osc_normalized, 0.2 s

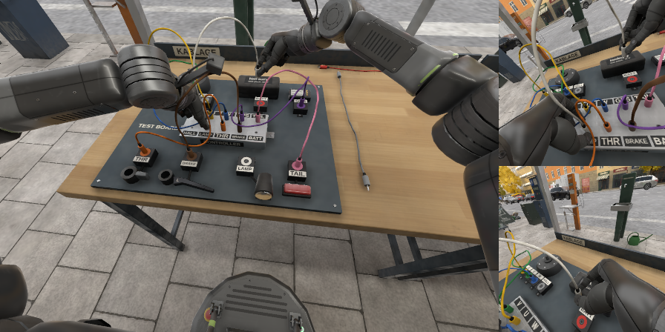R 683 54 131, -20 63 -75, 95 30 0, 0, tips 14 37 125, 15 60 127, 7 44 65, -10 42 58, -22 41 53. L 520 184 74, 9 -21 -97, -92 -38 0, 10, tips 15 -29 124, 15 -65 125, 6 -44 74, -10 -40 66, -21 -39 59. Base. Camera 149 12 420, 57 9 -82, 12 -99 -2

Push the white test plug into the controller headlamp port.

[0.000, 0.000, 0.000, 0.000, 0.000, 0.000, 1.00, 0.000, 0.000, 0.000, 0.000, 0.000, 0.000, 0.000, 0.000, 0.000, 0.000, 0.000, 0.000, 0.000, 0.000, 0.000, 0.000, 0.000, -0.008, 0.000, 0.000, 0.000, 0.78, 0.000, -0.010, 0.000, 0.001, 0.008, 0.000, 0.000, 0.000, 0.000, 0.000, 0.000, 0.000, 0.000, 0.000, 0.000, 0.000, 0.000, 0.000]
